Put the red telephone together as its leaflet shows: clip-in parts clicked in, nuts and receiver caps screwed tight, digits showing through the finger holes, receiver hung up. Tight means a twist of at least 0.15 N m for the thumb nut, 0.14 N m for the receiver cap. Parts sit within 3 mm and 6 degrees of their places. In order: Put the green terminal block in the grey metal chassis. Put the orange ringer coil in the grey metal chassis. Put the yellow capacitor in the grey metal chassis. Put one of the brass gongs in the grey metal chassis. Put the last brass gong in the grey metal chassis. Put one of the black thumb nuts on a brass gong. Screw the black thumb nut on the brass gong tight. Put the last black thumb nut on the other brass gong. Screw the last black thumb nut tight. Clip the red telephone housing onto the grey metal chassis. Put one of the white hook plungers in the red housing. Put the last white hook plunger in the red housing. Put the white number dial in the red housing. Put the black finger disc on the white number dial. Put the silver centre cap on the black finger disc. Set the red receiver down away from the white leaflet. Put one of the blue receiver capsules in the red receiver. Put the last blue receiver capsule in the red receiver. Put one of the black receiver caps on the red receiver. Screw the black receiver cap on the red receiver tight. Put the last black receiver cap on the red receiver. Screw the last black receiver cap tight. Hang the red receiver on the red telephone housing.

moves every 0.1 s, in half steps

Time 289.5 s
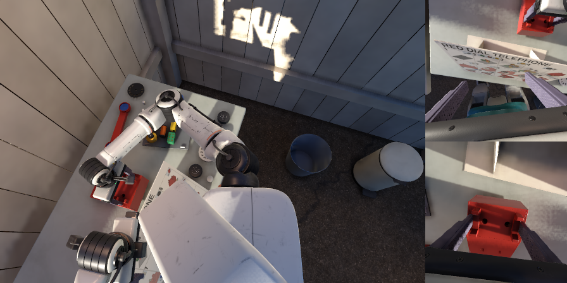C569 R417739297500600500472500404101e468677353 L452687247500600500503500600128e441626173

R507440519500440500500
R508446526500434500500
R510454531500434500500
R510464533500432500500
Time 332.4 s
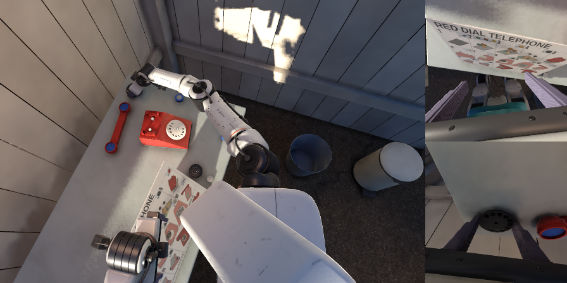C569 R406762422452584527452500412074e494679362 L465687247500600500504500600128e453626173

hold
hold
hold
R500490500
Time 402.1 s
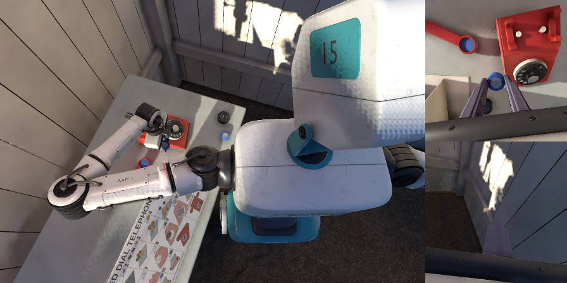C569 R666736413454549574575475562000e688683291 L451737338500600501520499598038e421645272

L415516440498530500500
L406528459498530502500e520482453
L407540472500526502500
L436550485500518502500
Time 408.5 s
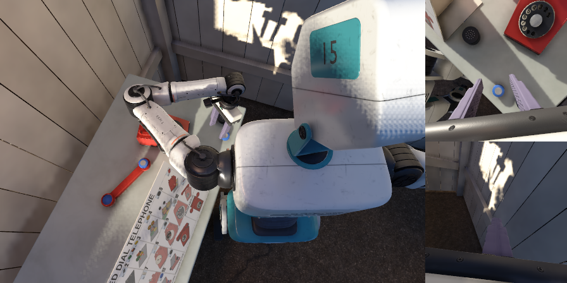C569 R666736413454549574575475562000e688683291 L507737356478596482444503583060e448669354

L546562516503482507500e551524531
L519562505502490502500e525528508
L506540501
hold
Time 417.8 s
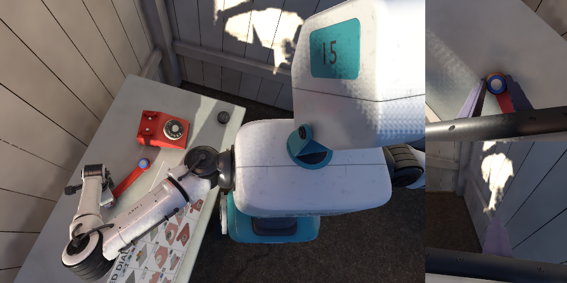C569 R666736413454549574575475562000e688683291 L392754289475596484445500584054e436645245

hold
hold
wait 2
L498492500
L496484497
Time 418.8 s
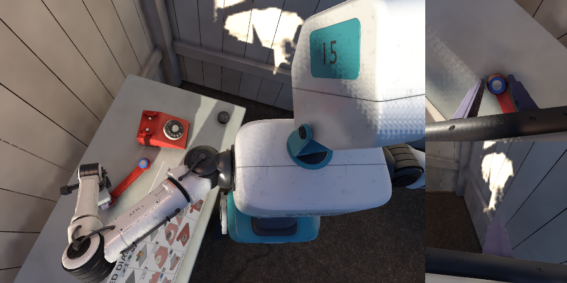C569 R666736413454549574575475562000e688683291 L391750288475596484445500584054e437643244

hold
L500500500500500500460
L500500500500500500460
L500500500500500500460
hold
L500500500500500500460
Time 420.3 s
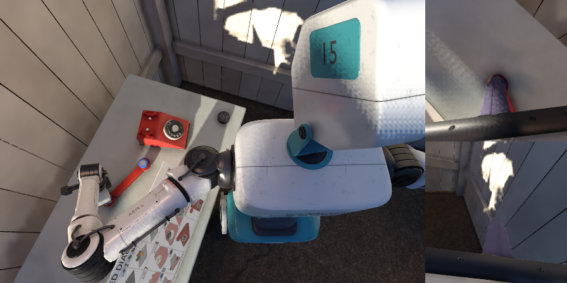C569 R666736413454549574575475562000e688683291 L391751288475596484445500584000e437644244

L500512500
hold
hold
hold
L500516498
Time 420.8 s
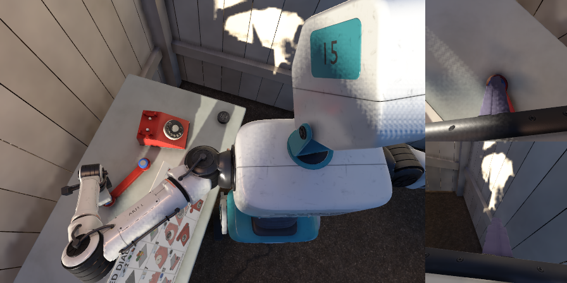C569 R666736413454549574575475562000e688683291 L391752288475596484445499584000e436644244

L500524498e495512503
L498530498e493516505
L498534498e493514507
L498536498e490512510
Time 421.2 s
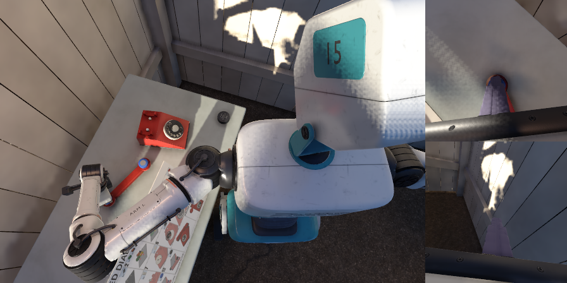C569 R667737413454548574575476562000e688683291 L391752288474595484445499584000e436645244

Le493514507
hold
hold
L498526498
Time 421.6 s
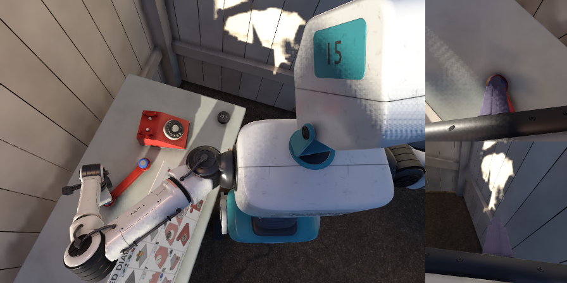C569 R667737413454548575575476562000e688683291 L391752288474595484445499584000e436645244

L500516498
L500510498
L502506500
L502504500
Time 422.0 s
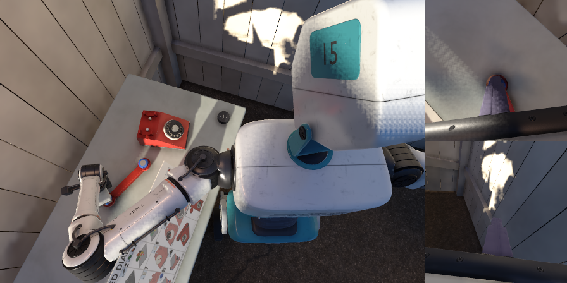C569 R666736413454549574575475562000e688683291 L391752288475596484445500584000e436644244

hold
hold
hold
L511480508
L525458519500500498540
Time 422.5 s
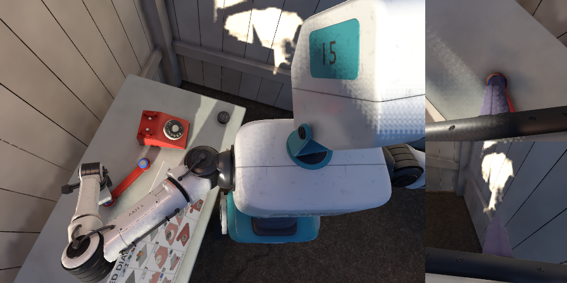C569 R666736413454549574575475562000e688683291 L393749290475596484445500584000e437643244

L548454537502498498540e507490495
L570464553503498496540e500500500
L580476563503498496540e487504514
L584486565503498494540e477508526
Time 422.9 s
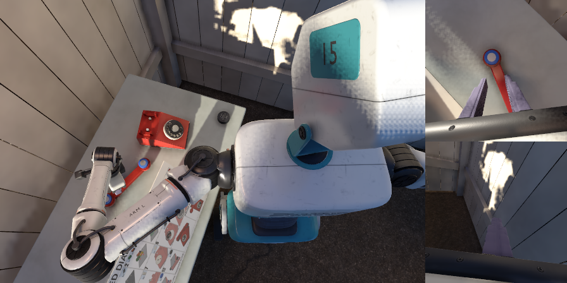C569 R666736413454549574575475562000e688683291 L408741301477596486444499583050e437642244

L584490565503498494538e472514532
L584492565503498494500e466518541
L586492566503498494500e463518548
L586494566505498495500e463522559
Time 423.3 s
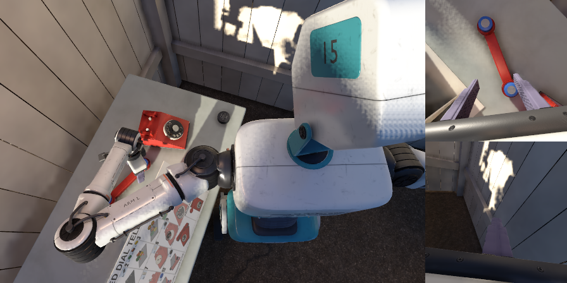C569 R666736413454549574575475562000e688682291 L427739316481597488443499582078e430646253

L586494566505498495500e462526564
L584492565503498492500
L584494567503498492500
L584494565503498494500
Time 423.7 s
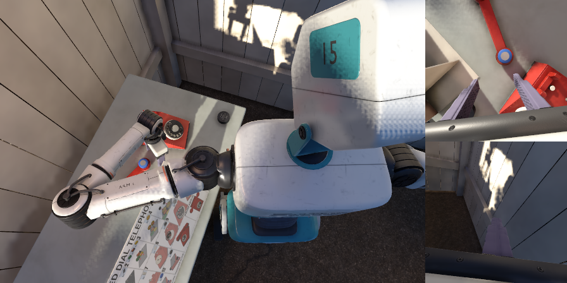C569 R666736413454549574575475562000e688683291 L446738330485598490442499581078e421651271

L584492565505498495500
L586492566505496493500
L586494566505496493500
L584494565505498495500
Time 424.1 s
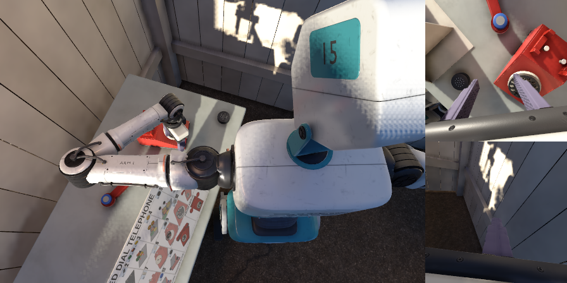C569 R666736413454549574575475562000e688683291 L464736345489599493440499580078e418655295

L584494565503498494500
L586492566503498492500
L584492567505498493500e532502607
L584492567505498493500
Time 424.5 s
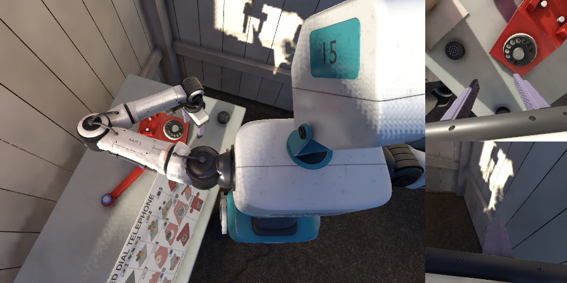C569 R666736413454549574575475562000e688682291 L483734359493600496438499579078e422657321

L584494565505498495500
L586500566503498494500
L584508565503498494500
L582518563505498495500
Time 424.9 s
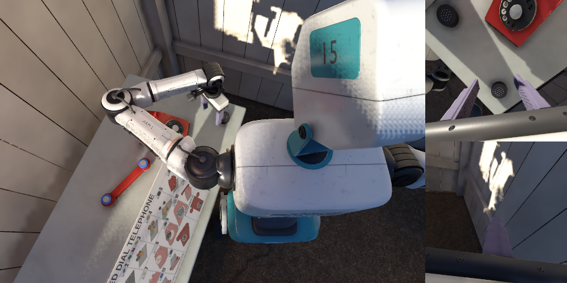C569 R666736413454549574575475562000e688682291 L502735374497600498437500578078e434659342

L573540557505498495500
L561558547
L538568529503500496500e534530526
L516564513e515524509
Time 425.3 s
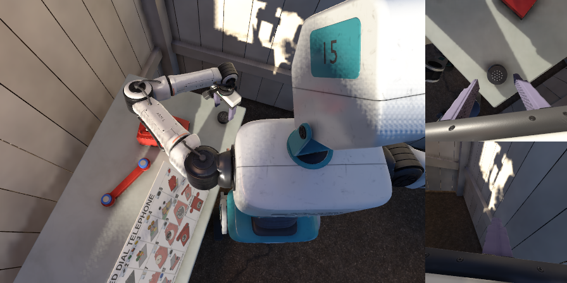C569 R666736413454549574575475562000e688683291 L513746382499600499436500577078e446665353

L502540502
L498514500
hold
hold
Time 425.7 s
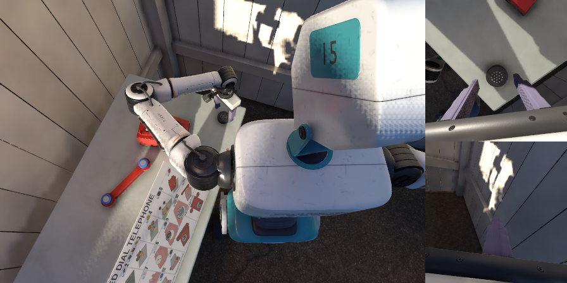C569 R666736413454549574575475562000e688683291 L513751382500600500436500577078e446667353

L500500500
hold
L500512502
L499534504500498498500
L500544502
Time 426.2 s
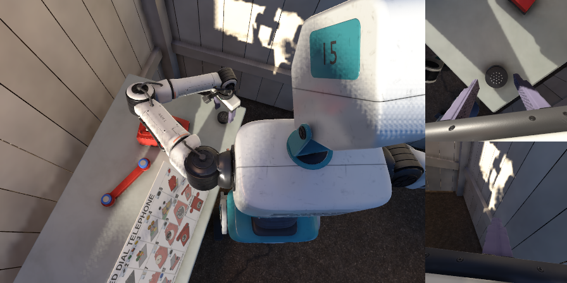C569 R666736413454549574575475562000e688683291 L513754383500600500436501577078e447669353

L500540502502500500500
L500530500
L500522500
L500516500
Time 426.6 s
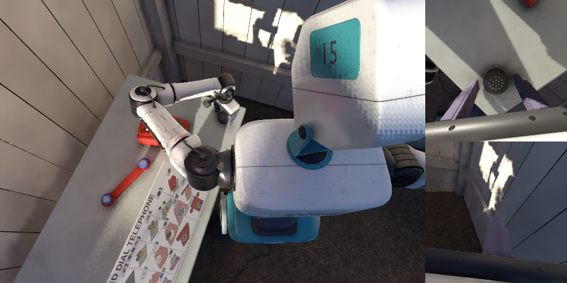C569 R666736413454549574575475562000e688683291 L513761383500600500436500577078e448672352

hold
hold
L500498500500500500460
L500498500500500500460
L500500500500500500460
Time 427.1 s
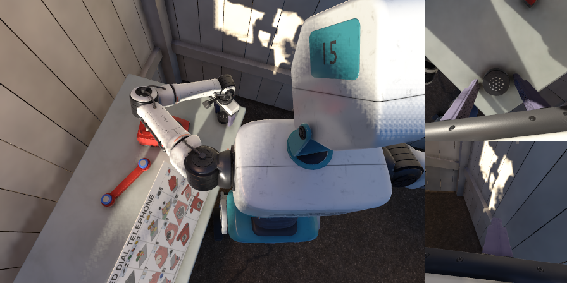C569 R666736413454549574575475562000e688683291 L513762383500600500436500577078e448673352

hold
L500500500500500500460
L500500500500500500490
L500500500500500500490
L500500500500500500490
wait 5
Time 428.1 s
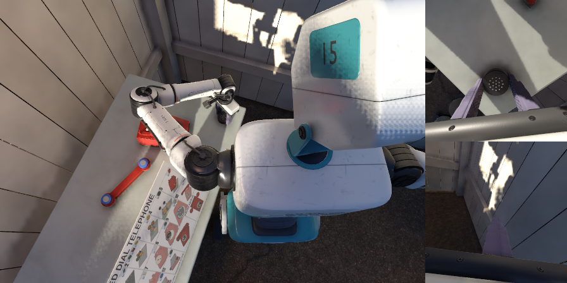C569 R666736413454549574575475562000e688683291 L513762383500600500436500577056e448673352

L497476504500496500500
L495448507500488500500
L487430516500472500500
L477426526500458500500
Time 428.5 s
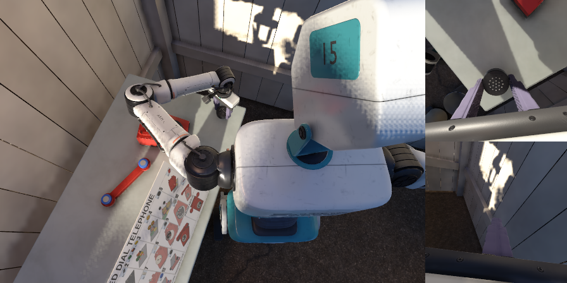C569 R666736413454549574575475562000e688683291 L511751386500600501425500566056e446669352

L469426535498450500500
L466428541498446500500e492466499
L466430543500444502500e492464499
L466432543500448502500e494468499
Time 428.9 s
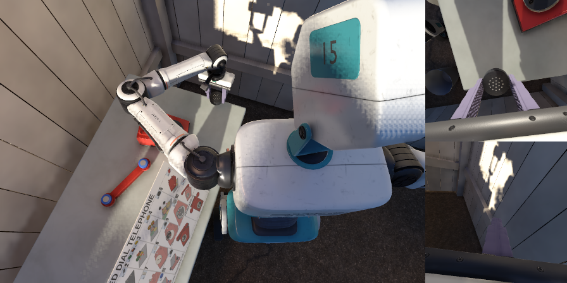C569 R666736413454549574575475562000e688683291 L504735394500600500405500531056e443661351

L469442537500458500500
L474454530500470500500
L485476518
L497492506500496500500
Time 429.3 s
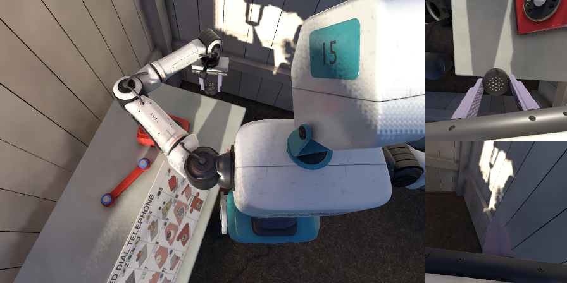C569 R666736413454549574575475562000e688683291 L499727400500600500401500513056e442657351

hold
hold
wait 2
L500502500
L498502500
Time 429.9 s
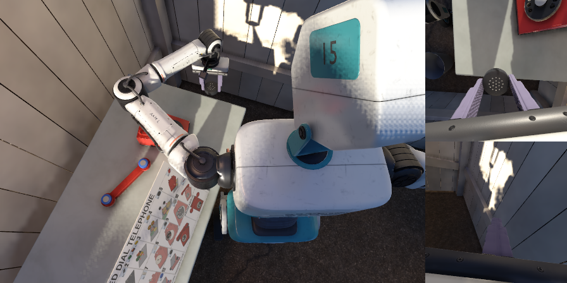C569 R666736413454549574575475562000e688683291 L499727400500600500401500512056e442657351

hold
hold
hold
B500500502
B500500508
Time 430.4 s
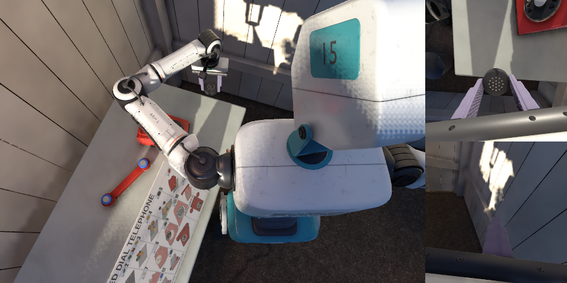C569 R666736413454549574574475562000e688683291 L499727399500600500401500512056e442657350

B501500516
B502500524
R498500502 B503500532
B504500540
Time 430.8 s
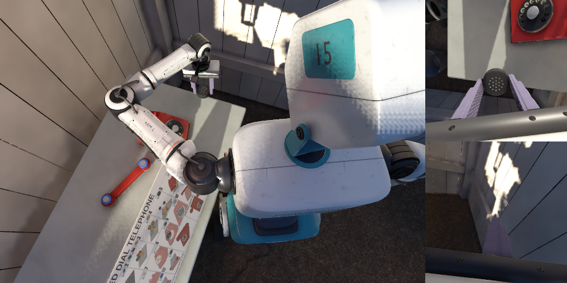C569 R654736423448549570569475568000e687683301 L489727395500600500400500504056e437657343

L498500500 B504500547
B505500553
R498500499 B505500559
B506501565
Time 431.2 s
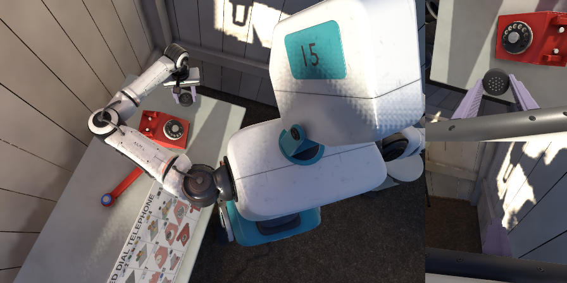C569 R629736440437549560556475579000e682683324 L471727384500600500401500487056e429657325

R499500502 B506501570
L498500499 B507500574
R500500500 B507500577
L500500500499500502500 B507501579
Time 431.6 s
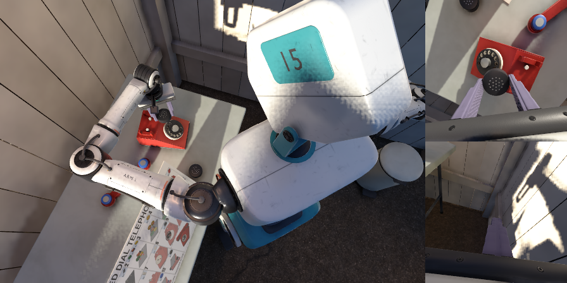C569 R590736456425549544537475590000e669683354 L449727365500600500407500464056e422657298

B507501581
B507501582
B507500581
B507500580
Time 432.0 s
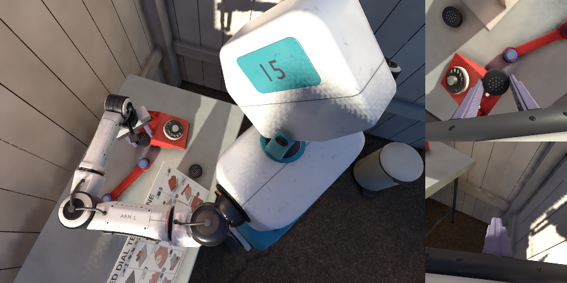C569 R545736462416549524513475596000e647683383 L431727339500600500418500442056e422657268

B507500578
B507501575
B506501572
B506501568
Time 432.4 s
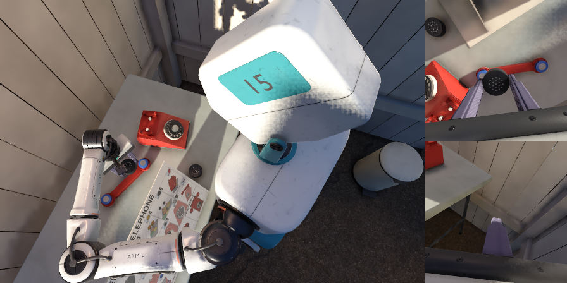C569 R504736457413549504491475596000e621683404 L421727312500600500434500425056e428657240

B505500563
B505500557
B505500550
B504500543
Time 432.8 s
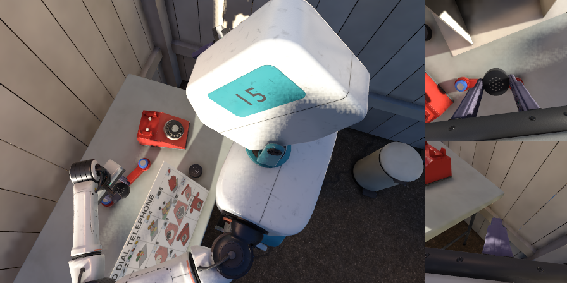C569 R478736450413549491477475594000e598683416 L418727293500600500446500416056e437657221

R502500501 L501500502 B503500536
B502500529
B502500521
B501500513
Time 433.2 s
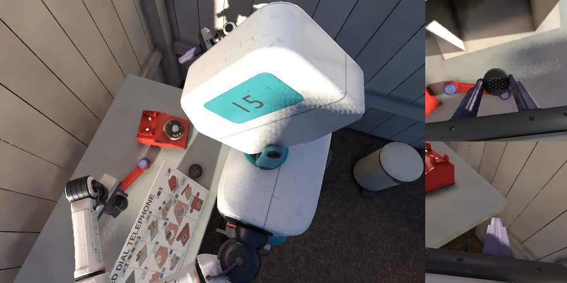C569 R463736443414549483468475591000e585683421 L417727282500600500454500411056e443657212

R502500502 L500500502
hold
hold
hold
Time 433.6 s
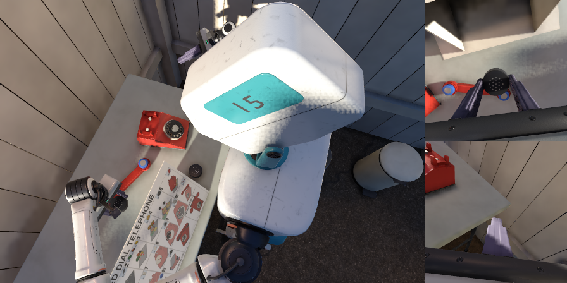C569 R462736443414549483467475591000e584683421 L418727281500600500454500411056e444657211

R497500496500500500540 L496502501
R489496473502500498540 L477512508
R480494445503498493540 L454524516
R470492422503496491540 L435538524
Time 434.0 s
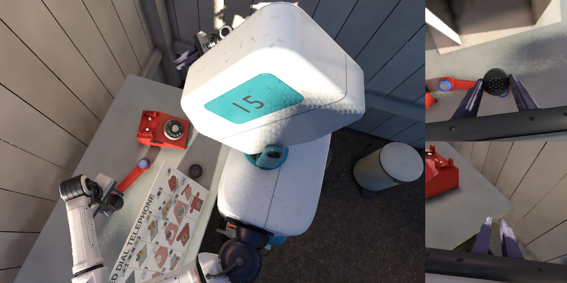C569 R459735434416552483466475591030e584679422 L411730283501600500454500411056e443659215

R465490409504496489532 L425546526
R468490410504496487500 L429552525
R471490416504494487500 L437554521
R468490414504494487500e472528503 L452556517
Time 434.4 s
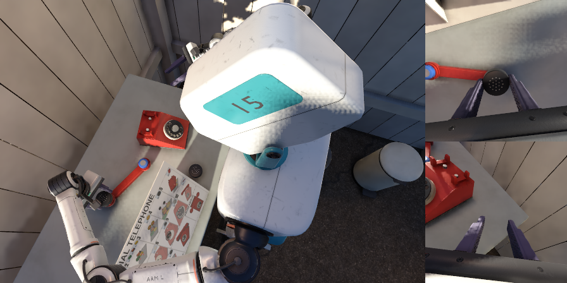C569 R452733415422560481460475588051e577668428 L396742289501600500454500411056e440664227

R467492406503494485500e466564494 L472558511
R465490405505494485500e453582486 L489544504
R463488405505494485500 L496520501
R465490405505494483500
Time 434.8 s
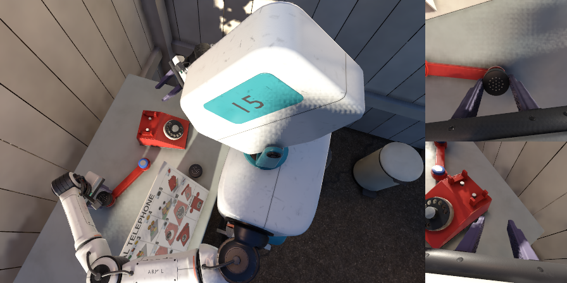C569 R444731394430569480453477585051e566684426 L394749289500600500454500411056e440668232

R467490404505492483500
R467490404505492483500
R466490402505492481500
R466490402505490481500
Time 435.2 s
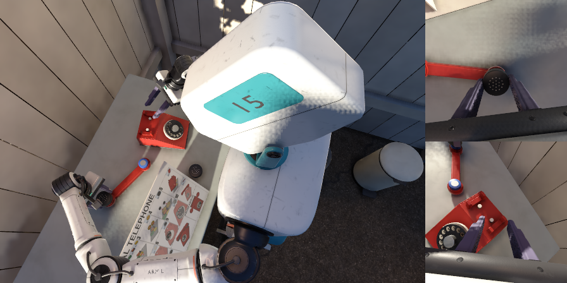C569 R436728372442578479445481581051e544696419 L394749289500600500454500411056e440668232

R467490404505490481500
R469490404505490483500
R468488402505490483500
R466490402503492483500 L500500500502500500500
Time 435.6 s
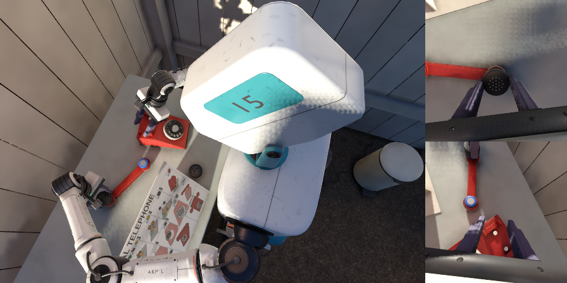C569 R429726351454586478437486576051e519697408 L394749289500600500454500411056e440668232

R466490402501492484500
R466498402501490484500
R466506402501492486500
R467524408502492487500
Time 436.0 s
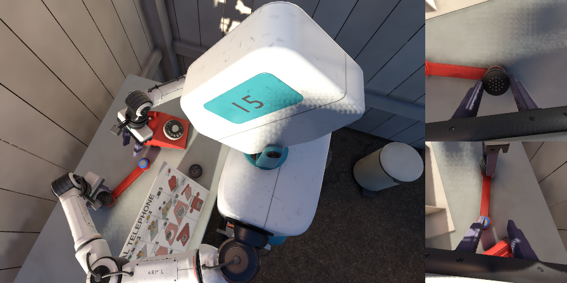C569 R422726329467592477431493572051e499694391 L394749289500600500454500411056e440668231

R471544416502492487500
R476568431502492487500
R483588452500494490500
R493590475499496494500
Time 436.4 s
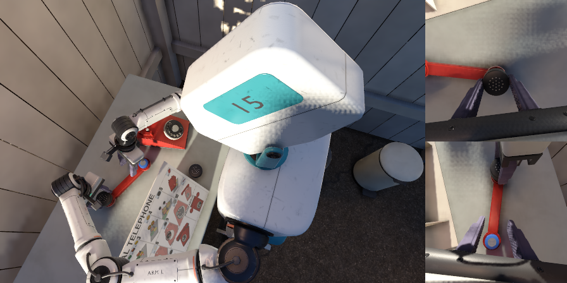C569 R417742316477595477427499568051e492693376 L394749289500600500454500411056e440668231

R498580490499498496500
R500554498500498498500
R500524500
hold
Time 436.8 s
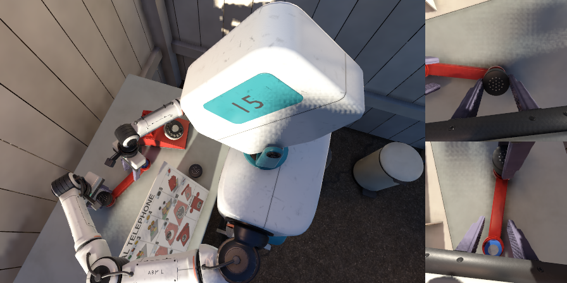C569 R417751315479595477426500567051e493697373 L394749289500600501454500411056e440668231

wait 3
L500498500
hold
hold
R500504500
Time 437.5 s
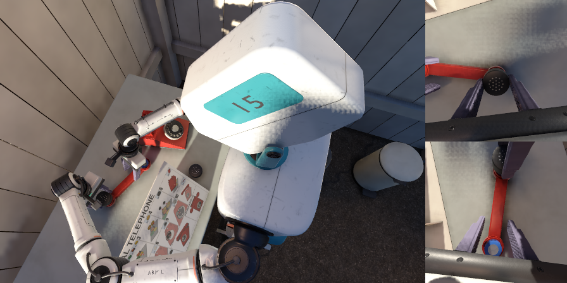C569 R417751315479595477426500567051e493697373 L394749289500600500454500411056e440668231

R498518502
R499534504500498500500
R498538502
R500532500
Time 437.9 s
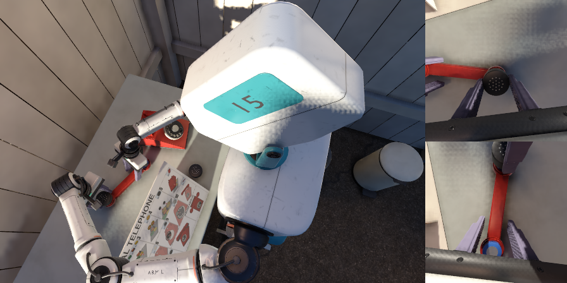C569 R417757316479595476425500567051e494698372 L394749289500600500454500411056e440668231

R500524500
R500518500
R500512500
hold
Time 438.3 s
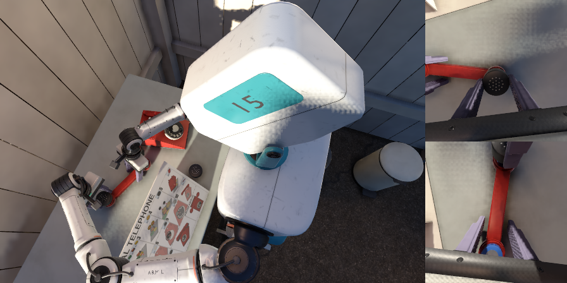C569 R417761316479595476425500567051e495700371 L394749289500600500454500411056e440668231

hold
R500498500500500500460
R500498500500500500460
R500498500500500500460
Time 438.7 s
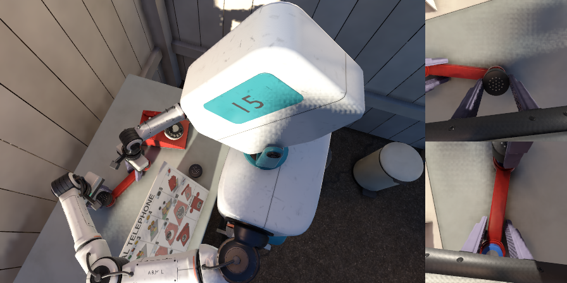C569 R417761316479595476425500567032e495700371 L394749289500600500454500411056e440668231

R500500500500500500460
hold
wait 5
L498506502
L498512502498500500500
